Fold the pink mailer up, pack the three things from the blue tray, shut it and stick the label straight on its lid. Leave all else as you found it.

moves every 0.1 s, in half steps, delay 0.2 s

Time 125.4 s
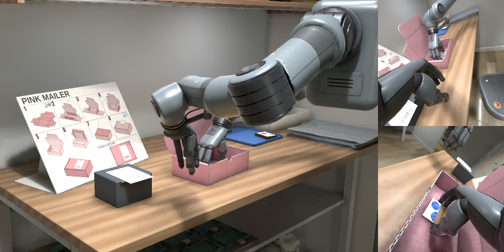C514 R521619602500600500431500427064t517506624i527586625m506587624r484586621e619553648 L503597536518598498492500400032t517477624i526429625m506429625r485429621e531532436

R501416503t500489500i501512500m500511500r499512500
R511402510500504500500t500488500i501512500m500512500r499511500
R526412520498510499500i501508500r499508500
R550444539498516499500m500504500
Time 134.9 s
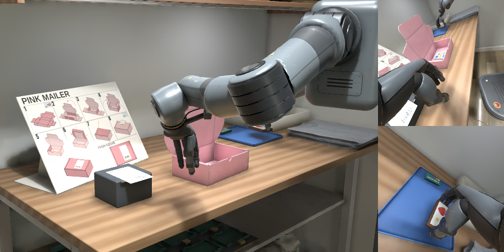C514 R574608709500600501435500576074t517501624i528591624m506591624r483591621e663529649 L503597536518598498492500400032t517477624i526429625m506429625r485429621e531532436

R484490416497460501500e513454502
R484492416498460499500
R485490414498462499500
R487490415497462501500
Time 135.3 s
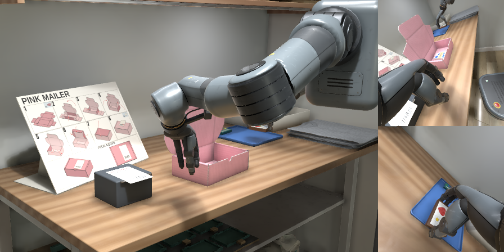C514 R571606693500600500418500557074t517501624i528591624m506591624r483591621e667519649 L503597536518598498492500400032t517477624i526429625m506429625r485429621e531532436

R486488417497462501500
R483488418497462501500
R483490418497462501500
R483490419497462501500
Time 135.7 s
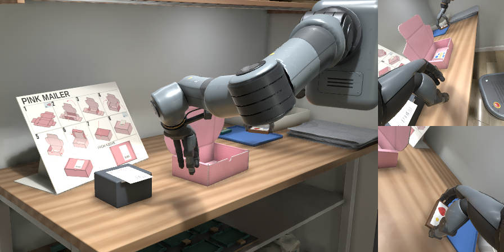C514 R568604674500600499405500531074t517501624i528591624m506591624r483591621e667511650 L503597536518598498492500400032t517477624i526429625m506429625r485429621e531532436

R478490419497460501500
R477488421497462501500
R478488419496462503500
R473488417497462501500
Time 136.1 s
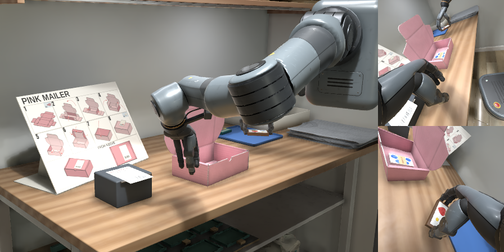C514 R563602657500600498400500503074t517501624i528591624m506591624r483591621e662504652 L503597536518598498492500400032t517477624i526429625m506429625r485429621e531532436

R464488417497462501500
R456488415497462501500
R447488415499462502500
R438488415500462500500
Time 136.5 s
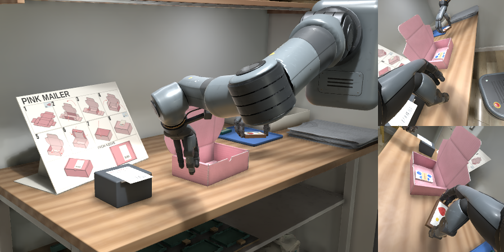C514 R556599638500600497403499474074t517501624i528591624m506591624r483591621e657509655 L503597536518598498492500400032t517477624i526429625m506429625r485429621e531532436

R432488414500462500500
R427490418502464501500
R423494423502466501500
R420500428502468501500
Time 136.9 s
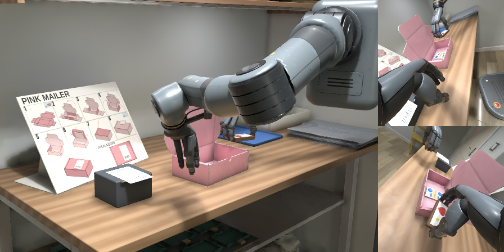C514 R541597620500600498415499448074t517501624i528591624m506591624r483591621e645528658 L503597536518598498492500400032t517477624i526429625m506429625r485429621e531532436

R418502432502470501500
R431500445502478501500
R453498460501484503500
R473500478501490503500
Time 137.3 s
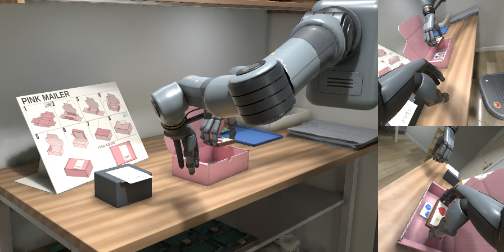C514 R523597604501600500429500430074t517501624i528591624m506591624r483591621e623541656 L503597536518598498492500400032t517477624i526429625m506429625r485429621e531532436

R489500490
hold
hold
hold
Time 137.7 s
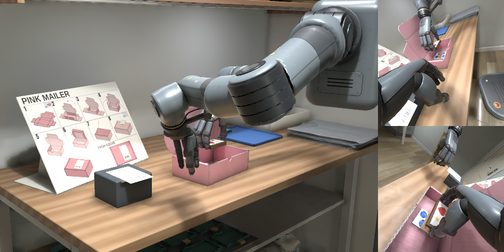C514 R521597602500600500431500427074t517501624i528591624m506591624r483591621e618543655 L503597536518598498492500400032t517477624i526429625m506429625r485429621e531532436

hold
R500530500
R502560501
R504572502
R502566501500502500500t502513501i499493501
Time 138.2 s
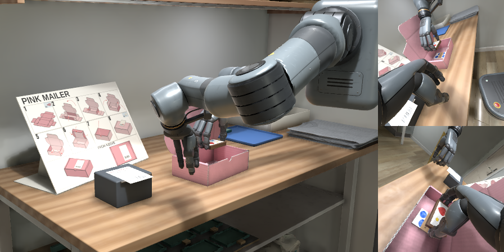C514 R521602602500600500431500428074t517501624i528591624m506591624r483591621e618545654 L503597536518598498492500400032t517477624i526429625m506429625r485429621e531532436

R503552499
R501532498
R501518498
R500512500
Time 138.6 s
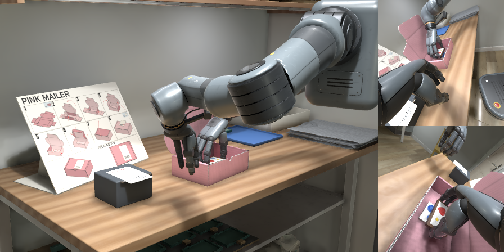C514 R521614603500600500431500428074t518501624i528591625m506591624r483591621e619550651 L503597536518598498492500400032t517477624i526429625m506429625r485429621e531532436

R500506500
Rt500513500
hold
hold
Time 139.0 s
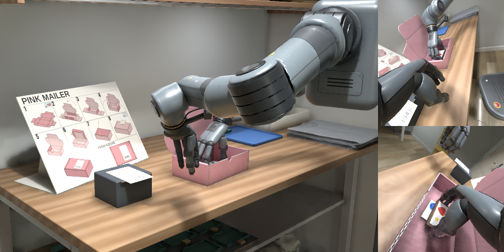C514 R521617602500600500430500428074t518501624i528591625m506591624r483591621e618550651 L503597536518598498492500400032t517477624i526429625m506429625r485429621e531532436

Rt500506501i500496500m500498500r500499500
Rt500500501i500499500m500499500r500499500
Rt500499500i500501500m500501500r500501500
Rt500499500i500502500m500502500r500502500
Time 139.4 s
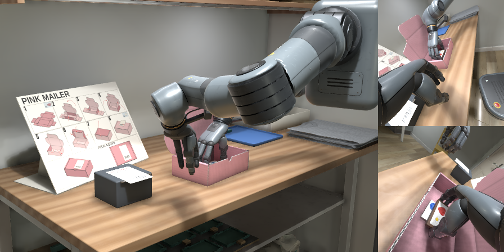C514 R521617602500600500430500428076t517499624i528591625m506591624r483591621e618550651 L503597536518598498492500400032t517477624i526429625m506429625r485429621e531532436

Rt500499500i500503500m500503500r500503500
Rt500498500i500503500m500504500r500504500
Rt500498500i500504500m500504500r500504500
R500492500t500499500r500504500
R499456502m500502500r500502500
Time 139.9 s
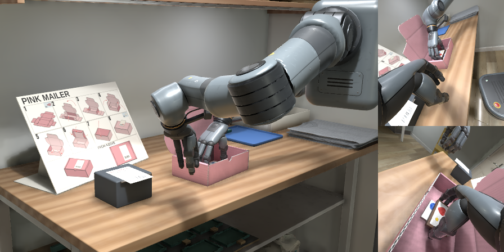C514 R521617602500600500430500428082t517497624i528595625m506596624r483595621e618550651 L503597536518598498492500400032t517477624i526429625m506429625r485429621e531532436

R499424502i500501500
R500442500
hold
hold
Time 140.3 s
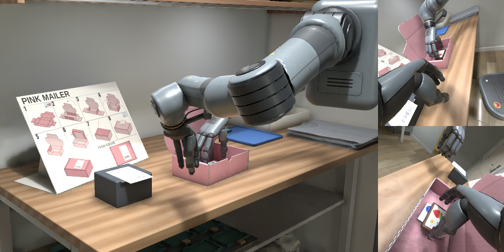C514 R521605603500600500431500428084t517496624i528597625m506597624r483597621e619546653 L503597536518598498492500400032t517477624i526429625m506429625r485429621e531532436

hold
hold
R521470515500506500500t499502500i500497500m500497500r500497500
R545444534500514500500t499508500i499492500m500491500r501492500
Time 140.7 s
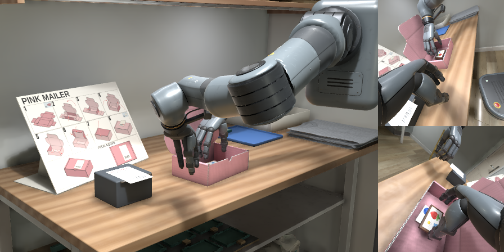C514 R521605603500600500431500428085t517496624i528597625m506597624r483597621e619546653 L503597536518598498492500400032t517477624i526429625m506429625r485429621e531532436

R564458550500518500500t500511500i499488500m500488500r501488500
R578484559499522502500t500511500i499488500m500488500r501488500
R579498565497524501500t500510500i499490500m500490500r501490500
R578500567498524499500t500503500i500495500m500495500r500495500
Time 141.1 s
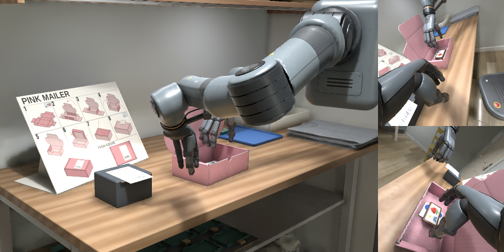C514 R534597612499600500422499438063t517506624i527586625m506586624r484586621e636536657 L503597536518598498492500400032t517477624i526429625m506429625r485429621e531532436

R571502572500526500500t500503500i500497500m500496500r500497500
R565504575500528500500t500503500i500498500
R561504583500528500500t500499500i500499500m500500501
R554506588500528500500t500503500i500497500m500499500r500499500
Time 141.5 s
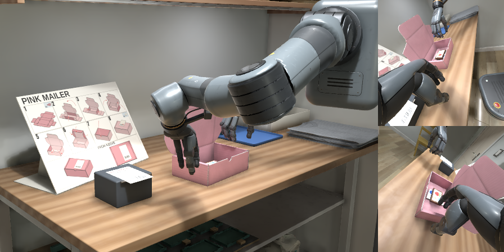C514 R548597626498600499412498452053t517511624i527581625m506581624r484581621e653518656 L503597536518598498492500400032t517477624i526429625m506429625r485429621e531532436

R543506591500530500500t500501500i500499500
R532506597501532498500t500503500i500498500
R516508600501534498500t500501500i500501500
R503508600501532498500
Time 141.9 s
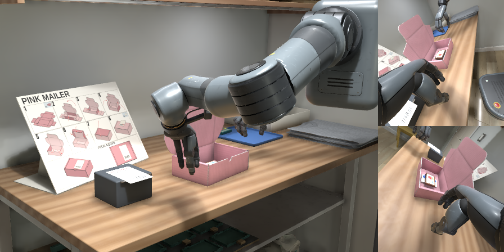C514 R559599648498600499403498476049t517513624i526579625m506579625r484580621e657501654 L503597536518598498492500400032t517477624i526429625m506429625r485429621e531532436

R497508604501532498500
R492508604501532498500
R489508602501530498500
R485508600503530499500
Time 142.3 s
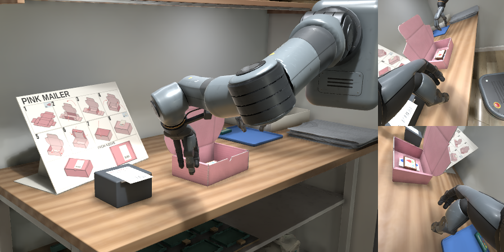C514 R559600670499600499400499500049t517514624i527579625m506579624r484580621e657504655 L503597536518598498492500400032t517477624i526429625m506429625r485429621e531532436

R482508601503530499500
R482508603501530498500e478548509
R480506602501530498500
R478506601503530499500
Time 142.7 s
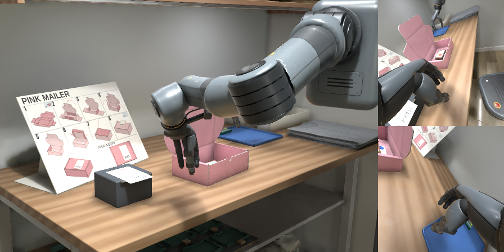C514 R556602692500600499403500523049t517514624i527579625m506579624r484580621e654515657 L503597536518598498492500400032t517477624i526429625m506429625r485429621e531532436

R478506601503530499500
R478508601502530501500
R476508600502530501500
R476508596503528499500
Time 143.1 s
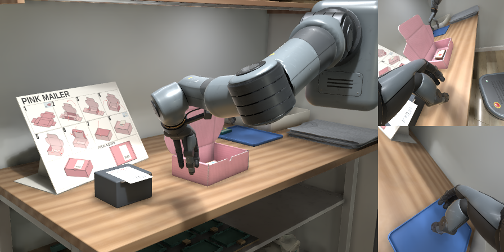C514 R552603712500600499409501542049t517514624i527579625m506579624r484580621e644526658 L503597536518598498492500400032t517477624i526429625m506429625r485429621e531532436

R480504580503524499500
R487504556503518499500
R493502532503510499500
R496500516
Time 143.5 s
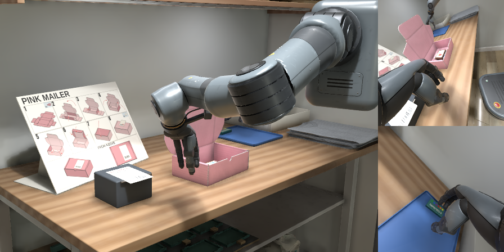C514 R547605730500600499419501558049t517514624i527579625m506579624r484580621e631533659 L503597536518598498492500400032t517477624i526429625m506429625r485429621e531532436

R499498506
hold
hold
R470512510507502508500
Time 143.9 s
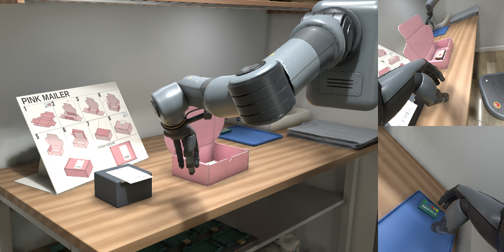C514 R547605733500600500420501561049t517514624i527579625m506579624r484580621e629534659 L503597536518598498492500400032t517477624i526429625m506429625r485429621e531532436

R442526522512502515500
R431536526515502519500m500501500
R438538525513502518500
R461538514508502511500
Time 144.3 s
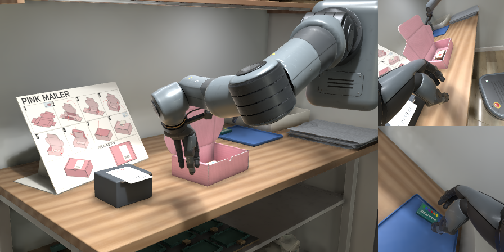C514 R539608737493600505421491561049t517514624i527579625m506579624r484580621e619539657 L503597536518598498492500400032t517477624i526429625m506429625r485429621e531532436

R487532503
R510518489502500501500
R522512480
R528512476t500498500
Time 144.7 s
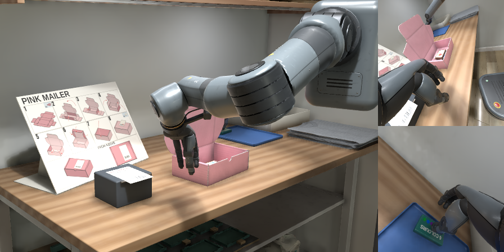C514 R532614739487599511423483561048t517515624i527579625m506580624r484580621e612543655 L503597536518598498492500400032t517477624i526429625m506429625r485429621e531532436

R526512475
R522510480t500495500e542500501
R514506485t500494500e529496501
R511482492499500497500t500493500
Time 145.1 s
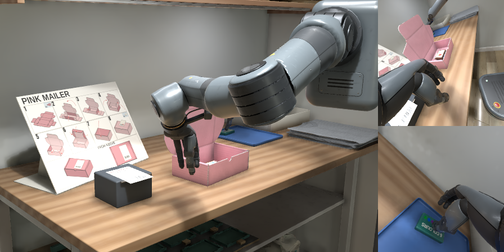C514 R537615734487599511423483561046t517518623i527579625m506580624r484580621e623543655 L503597536518598498492500400032t517477624i526429625m506429625r485429621e531532436

R514460498496500494500t500494500
R522454505492500489500t500499500
R528464503488500485500t500501500
R524476501488500485500t500502500
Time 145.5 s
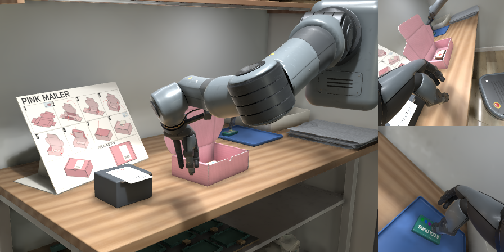C514 R541609734491599508422488562052t517511623i527579625m506580624r484580621e628538657 L503597536518598498492500400032t517477624i526429625m506429625r485429621e531532436

R520486501490500488500
R513492502494500495500
hold
R503500499498500499500
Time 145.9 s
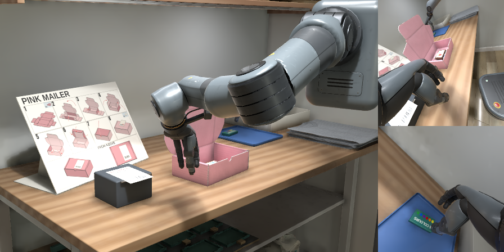C514 R546605734499600501422499562050t517513623i527579625m506580624r484580621e628534659 L503597536518598498492500400032t517477624i526429625m506429625r485429621e531532436

hold
hold
hold
R492522480500498500500
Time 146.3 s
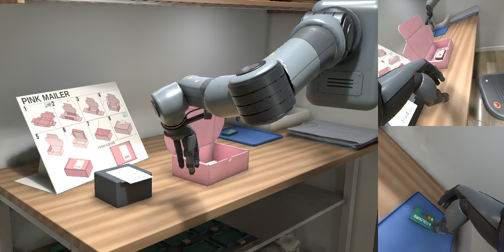C514 R546605733500600500422500562050t517513623i527579625m506580624r484580621e628534659 L503597536518598498492500400032t517477624i526429625m506429625r485429621e531532436

R487544464500496500500
R489544465
R493530478
R497534487
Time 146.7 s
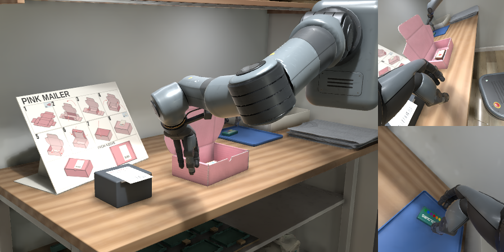C514 R544612728500600500421500561050t517513623i527579625m506580624r484580621e629537658 L503597536518598498492500400032t517477624i526429625m506429625r485429621e531532436

R500540496
R500534500
R500522500
R500510500
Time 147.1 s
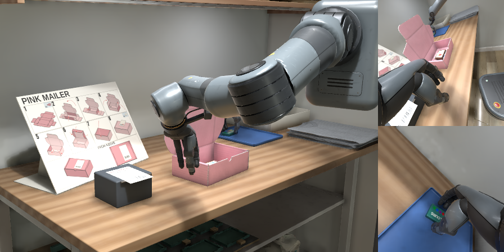C514 R543619727500600500421500561050t517513623i526579625m506580624r484580621e626541656 L503597536518598498492500400032t517477624i526429625m506429625r485429621e531532436

R503510499
Ri500501500
Rm500499500
Rt500503500i500498500m500497500r500497500
R503506499t500505500i500495500m500495500r500495500
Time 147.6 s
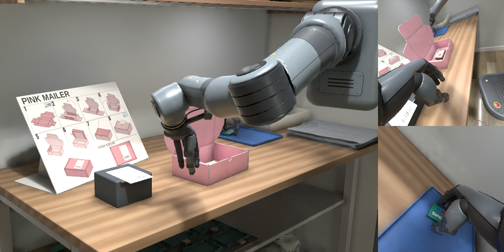C514 R543619727499600500421499561050t517513623i526579624m506580624r484580621e626541656 L503597536518598498492500400032t517477624i526429625m506429625r485429621e531532436

R503504499
R503500499t500505500m500495500r500495500
R503498499t500504500i500495500m500495500r500495500
Rt500504500i500496500r500495500
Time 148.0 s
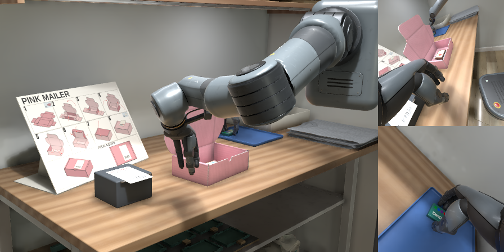C514 R543619727499600500421500561041t517518623i526575625m506575624r485575621e626541656 L503597536518598498492500400032t517477624i526429625m506429625r485429621e531532436

R500498500t500499500i500496500m500500501r500495500
Rt500501500i500500501m500499500r500496500
Rt500506500i500498500r500499500
R500498500t500511499i500496499m500497499r500498499
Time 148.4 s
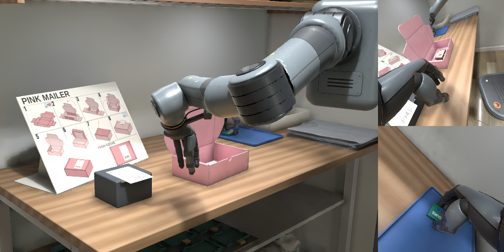C514 R543619727500600500421500561039t517517624i526572625m506573625r485570621e626541656 L503597536518598498492500400032t517477624i526429625m506429625r485429621e531532436

R500492500t501513498i500494498m500497499r500497499
R502482496500498500500
R505456480500492500500t500513498i499493499m500495499r500497499
R510434458500486500500e558452514
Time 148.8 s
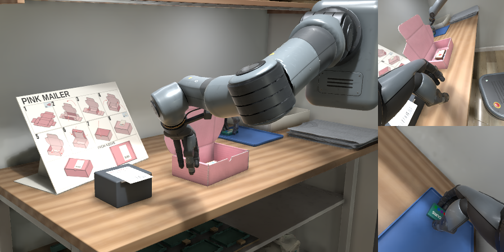C514 R543617726500600500420500560036t517520624i526572624m506572624r485570621e628540656 L503597536518598498492500400032t517477624i526429625m506429625r485429621e531532436

R516444429500478500500e572444509
R521468405500472500500
R524482395498468499500
R523484393497466501500
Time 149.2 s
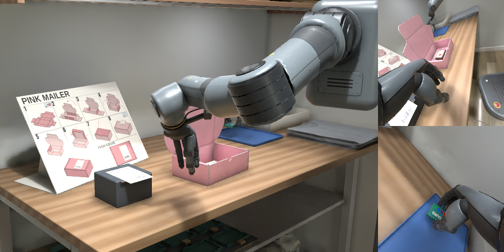C514 R547606710500600501411500545035t517519624i526571625m506571624r485570621e642530658 L503597536518598498492500400032t517477624i526429625m506429625r485429621e531532436

R523486393497466501500
R523484393497466501500
R522484395498466499500
R522486395498466499500
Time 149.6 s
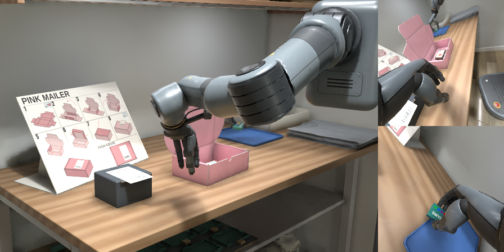C514 R552603687500600501402500522035t517519624i526571625m506571624r485570621e652519657 L503597536518598498492500400032t517477624i526429625m506429625r485429621e531532436

R520486394497466501500
R518486393497466501500
R517488392499464502500
R513488390499464502500
